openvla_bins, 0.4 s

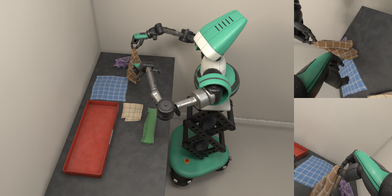R -91 -350 1791, -41 71 58, -91 -35 -22, 0, tips 15 40 123, 17 55 124, 7 45 63, -11 43 56, -22 42 51. L -68 -147 1753, -42 62 66, 2 73 -68, 22, tips 15 -21 124, 15 -74 126, 6 -43 74, -10 -40 66, -22 -39 59. Base. Camera 2229, 0 -68 -74

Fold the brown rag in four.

130 122 119 128 125 131 0 128 128 128 128 128 128 128 128 128 128 128 128 128 128 128 137 132 140 128 126 125 74 128 130 128 128 127 128 128 128 128 128 128 128 128 128 128 128 128 128
